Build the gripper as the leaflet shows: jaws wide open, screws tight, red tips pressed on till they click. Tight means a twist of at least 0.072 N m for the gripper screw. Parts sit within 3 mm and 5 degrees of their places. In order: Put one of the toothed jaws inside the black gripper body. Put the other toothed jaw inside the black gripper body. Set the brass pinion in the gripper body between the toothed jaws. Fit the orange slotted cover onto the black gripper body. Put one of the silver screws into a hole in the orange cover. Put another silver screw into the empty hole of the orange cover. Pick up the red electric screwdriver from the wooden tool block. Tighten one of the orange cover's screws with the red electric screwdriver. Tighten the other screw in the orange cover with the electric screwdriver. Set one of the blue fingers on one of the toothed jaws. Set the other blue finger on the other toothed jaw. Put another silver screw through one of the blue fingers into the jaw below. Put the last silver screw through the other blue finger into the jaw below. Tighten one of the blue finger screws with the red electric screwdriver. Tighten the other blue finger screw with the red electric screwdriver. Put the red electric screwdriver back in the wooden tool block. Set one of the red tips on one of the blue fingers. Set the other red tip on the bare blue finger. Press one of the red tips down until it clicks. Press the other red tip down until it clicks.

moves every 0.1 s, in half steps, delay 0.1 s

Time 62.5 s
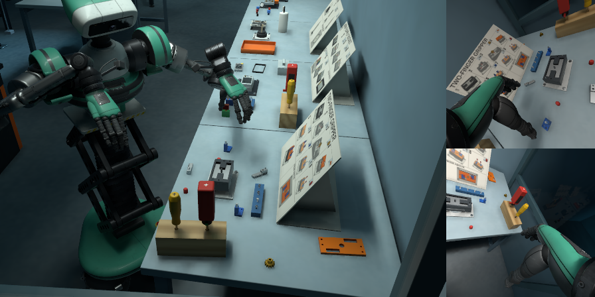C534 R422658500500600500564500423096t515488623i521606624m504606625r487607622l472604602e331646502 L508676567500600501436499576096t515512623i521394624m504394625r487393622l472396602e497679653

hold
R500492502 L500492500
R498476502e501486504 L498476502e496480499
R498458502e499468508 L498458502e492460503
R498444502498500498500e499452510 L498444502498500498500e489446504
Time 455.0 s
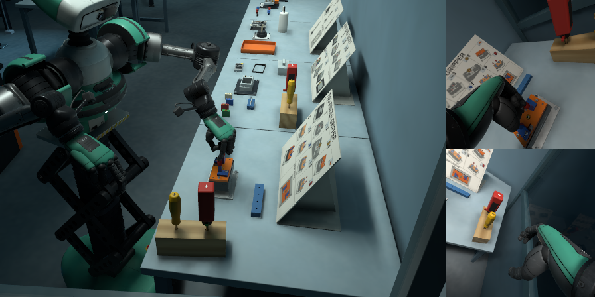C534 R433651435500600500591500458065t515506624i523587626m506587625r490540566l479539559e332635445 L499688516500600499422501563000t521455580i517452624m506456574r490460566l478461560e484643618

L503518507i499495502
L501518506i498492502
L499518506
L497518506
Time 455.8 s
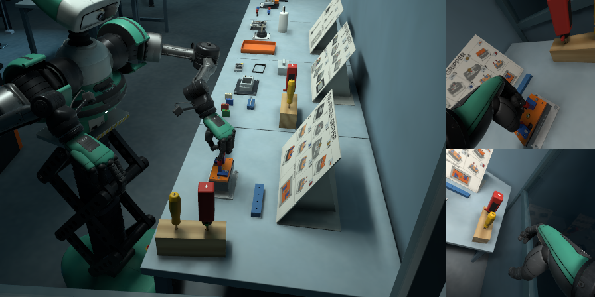C534 R433651435500600500591500458065t515506624i523587626m506587625r490540566l479539559e332635445 L498688517500600498422501563000t521455580i517449625m506456574r490460566l478461560e484643618

L502518498i499497501
L504516501i499498501
L502516502i499495502
Li500500501
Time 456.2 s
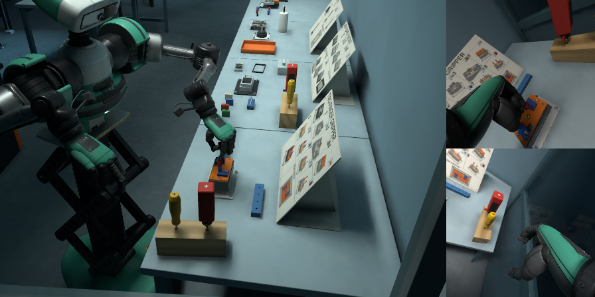C534 R433651435500600500591500458065t515506624i523587626m506587625r490540566l479539559e332635445 L499688516500600499422501563000t521455580i517452623m506456574r490460566l478461560e484643618

Li500501501
Li500503500
Li500504499
L499514504i500502499
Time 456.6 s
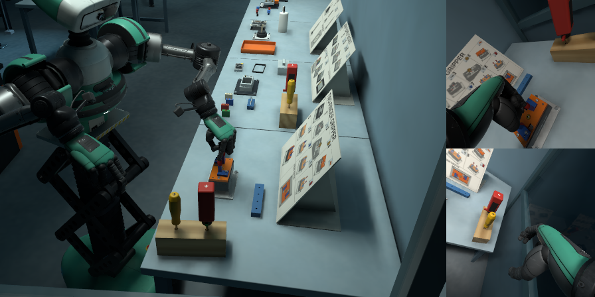C534 R433651435500600500591500458065t515506624i523587626m506587625r490540566l479539559e332635445 L499688516500600499422501563000t521455580i518454624m506456574r490460566l478461560e484643618

L499512504i500500499
L499508504i500501499
L500502502
L500500500
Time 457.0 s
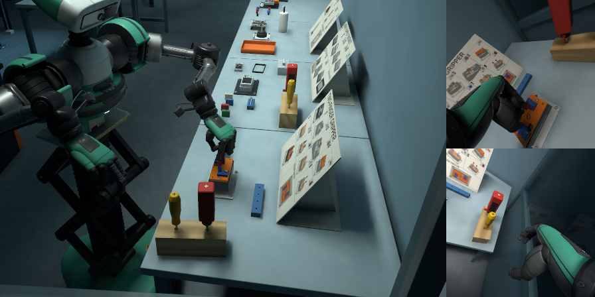C534 R433652435500600500591500458065t515506624i523587626m506587625r490540566l479539559e332635445 L499688516500600499422500563000t521456580i518456623m506456574r490460566l478461560e484643618

L500500498i500499500
L499500496i500498500
hold
Li499497501
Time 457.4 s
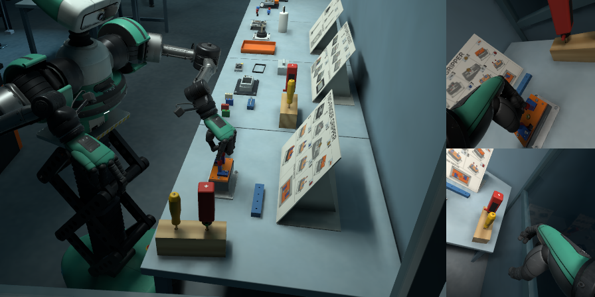C534 R433651435500600500591500458065t515506624i523587626m506587625r490540566l479539559e332635445 L499688516500600500422500563000t521456580i518456623m506456574r490460566l478461560e484643617

Li499497501
Li499496501
Li499496501
Li499495501
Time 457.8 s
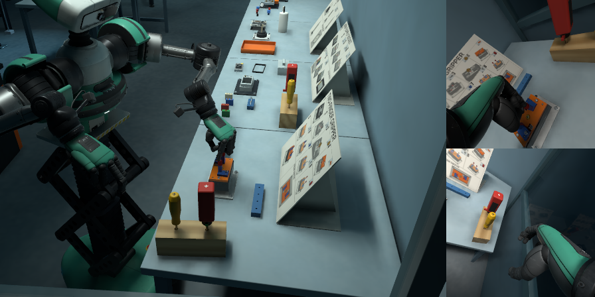C534 R433651435500600500591500458065t515506624i523587626m506587625r490540566l479539559e332635445 L499688516500600500422500563000t521456580i518455624m506456574r490460566l478461560e484643617

hold
L500496500i499495501e502492498
L500482500i499494502e504484501
L503468508i499496501
L509460538500496500500i500498501
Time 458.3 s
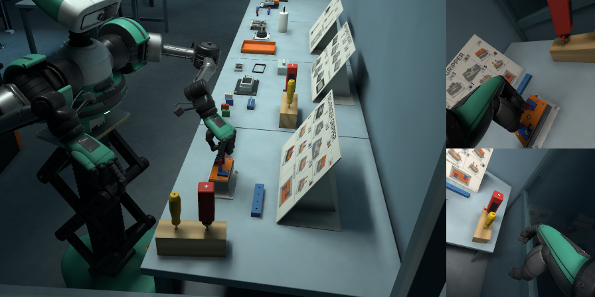C534 R433652435500600500591500458065t515506624i523587626m506587625r490540566l479539559e332635445 L499687516499600500422500563000t521456580i517453624m506456574r490460566l478461560e485642617

L514466569500494500500i500501500
L523470594500490500500i500502500
L525476607500490500500
L526480611502488500500
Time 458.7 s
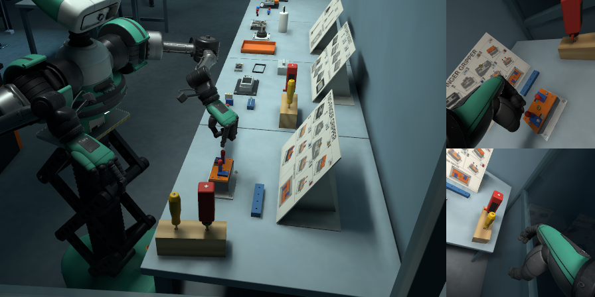C534 R433652435500600500591500458065t515506624i523587626m506587625r490540566l479539559e332635445 L501680528500600499420500559000t521455580i517451625m506456574r490460566l478461560e483639628

L524482611502490500500e460474597
L525480609502490500500
L525478609500490500500
L524478611502488502500
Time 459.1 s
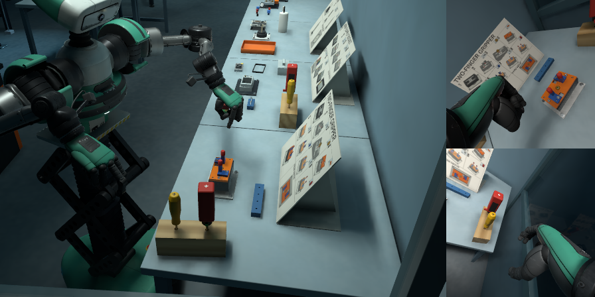C534 R433652435500600500591500458065t515506624i523587626m506587625r490540566l479539559e332635445 L506675550500600500415500553000t521455580i517452624m506456574r490460566l478461560e475634648

L524480611502488502500
L525480609502490500500
L522482598500490500500
L517486575500492500500
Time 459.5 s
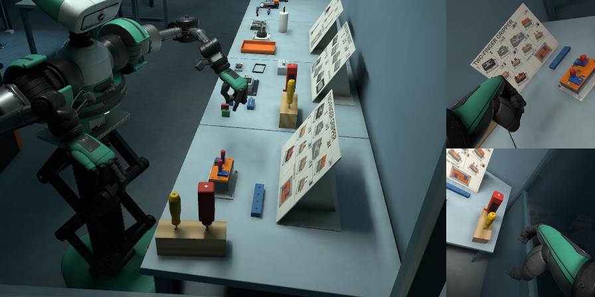C534 R433652435500600500591500458065t515506624i523587626m506587625r490540566l479539559e332635445 L511671573500600500411500546000t521455580i517452624m506456574r490460566l478461560e461630665

L511490548
L507494523502498500500
hold
hold
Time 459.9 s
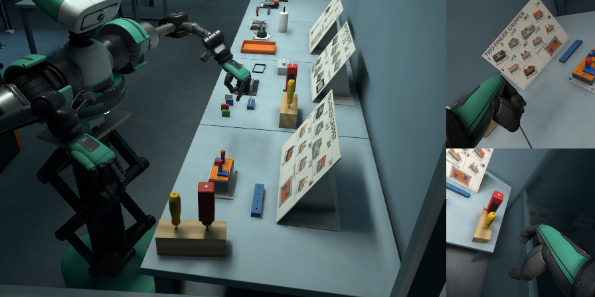C534 R433651435500600500591500458065t515506624i523587626m506587625r490540566l479539559e332635445 L514669584500600500410500543000t521455580i517452624m506456574r490460566l478461560e453628671

hold
Li500499501
Lt500500510i499488503m500500506r500501502
Lt498513533i500470504m499492527r500501518l501502508
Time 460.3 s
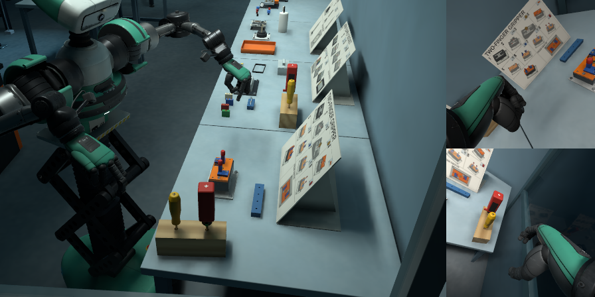C534 R433652435500600500591500458065t515506624i523587626m506587625r490540566l479539559e332635445 L514669584500600500409500543000t521455581i517451625m506456575r490460566l478461560e454628671

Lt495539543i500454501m498465546r498485543l500496531
Lt495551532i503456498m498442542r498453553l496468547
Lt496543512m499446523r497440537l496435534
Lt499525500i504481496m500470506r500452513l496444514
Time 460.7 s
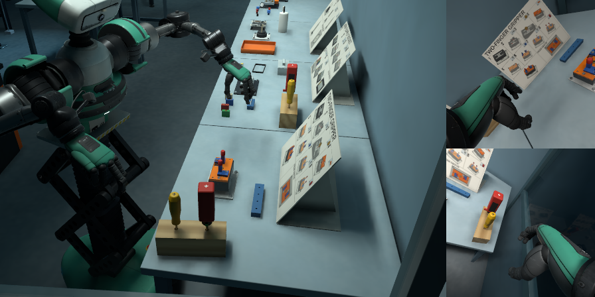C534 R433652435500600500591500458065t515506624i523587626m506587625r490540566l479539559e332635445 L514669584500600500410500543069t516496625i518409628m504415624r488434619l478447601e454628671

Lt499511498m500488500l496468497
Lt500505499r500487498l499489495
Ll499493496
hold
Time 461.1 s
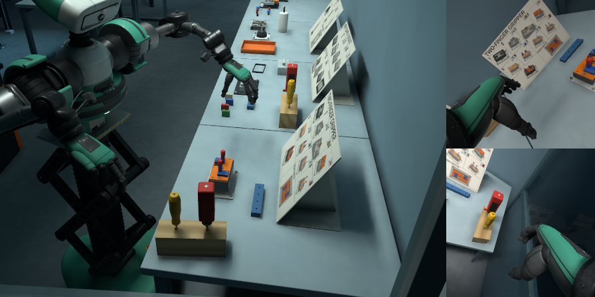C534 R433652435500600500591500458065t515506624i523587626m506587625r490540566l479539559e332635445 L514669584500600500410500543096t515512623i521395624m504394626r488396622l473400604e454628671

hold
hold
hold
hold
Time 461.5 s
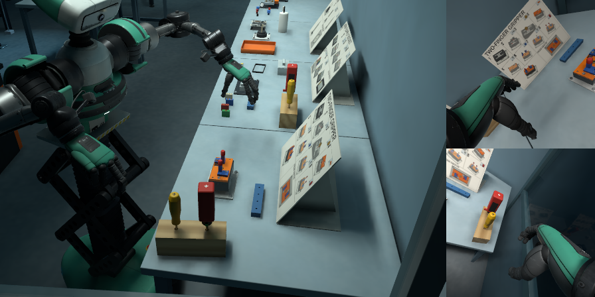C534 R433652435500600500591500458065t515506624i523587626m506587625r490540566l479539559e332635445 L514669584500600500410500543096t515512623i521395624m504394626r487393622l473399604e454628671

hold
hold
hold
hold
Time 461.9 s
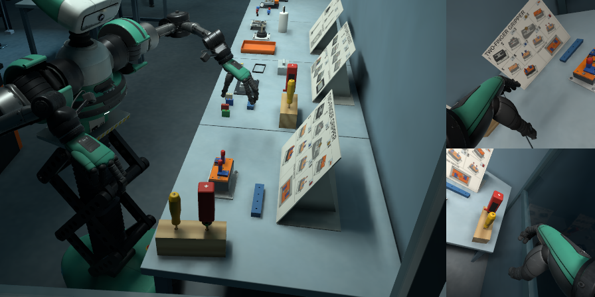C534 R433652435500600500591500458065t515506624i523587626m506587625r490540566l479539559e332635445 L514669584500600500409500543096t515512623i521395624m504394626r487393622l473399604e454628671

done
